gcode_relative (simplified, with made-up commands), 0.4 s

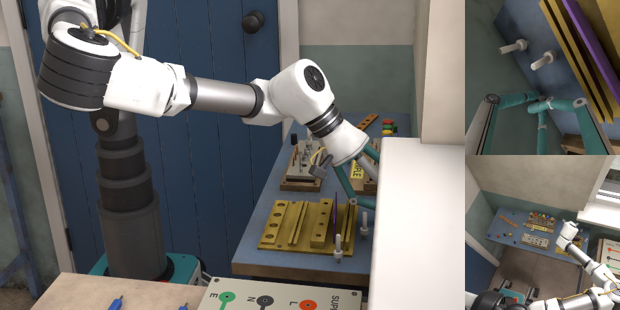R 683 -320 15, 59 0 -81, -41 86 -30, 18, tips 0 -12 200, -18 -10 179, -11 6 200. Base. Camera 668 -1287 569, -25 88 -41, 97 25 -7

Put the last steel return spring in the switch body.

G91 G1 X-57.1 Y28.7 Z28.7 A0.0 B0.1 C14.4 S3.1
